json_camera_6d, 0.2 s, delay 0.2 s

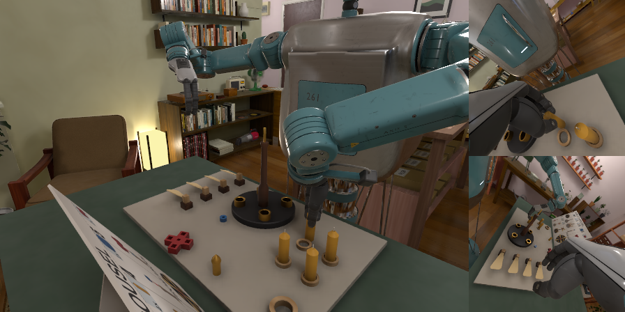R -124 -135 784, 2 93 36, 30 33 -89, 35, tips 15 22 124, 21 72 125, 4 72 125. L 156 122 553, 2 93 36, -30 35 -89, 10, tips 15 -34 124, 24 -58 126, 6 -60 125. Base. Camera 382, -2 -93 -36
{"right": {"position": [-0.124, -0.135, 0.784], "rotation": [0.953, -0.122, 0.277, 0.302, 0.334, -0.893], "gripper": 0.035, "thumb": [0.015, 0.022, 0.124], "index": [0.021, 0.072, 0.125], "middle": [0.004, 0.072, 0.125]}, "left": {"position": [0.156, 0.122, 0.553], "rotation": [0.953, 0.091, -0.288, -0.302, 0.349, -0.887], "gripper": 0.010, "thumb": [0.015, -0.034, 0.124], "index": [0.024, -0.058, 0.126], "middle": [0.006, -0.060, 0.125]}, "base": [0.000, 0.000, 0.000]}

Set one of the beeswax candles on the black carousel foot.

{"right": {"position": [-0.124, -0.135, 0.784], "rotation": [0.953, -0.122, 0.277, 0.302, 0.334, -0.893], "gripper": 0.035, "thumb": [0.015, 0.021, 0.125], "index": [0.021, 0.071, 0.126], "middle": [0.004, 0.072, 0.125]}, "left": {"position": [0.128, 0.092, 0.544], "rotation": [0.963, 0.080, -0.257, -0.268, 0.352, -0.897], "gripper": 0.000, "thumb": [0.017, -0.054, 0.117], "index": [0.022, -0.047, 0.122], "middle": [0.005, -0.052, 0.121]}, "base": [0.000, 0.000, 0.000]}
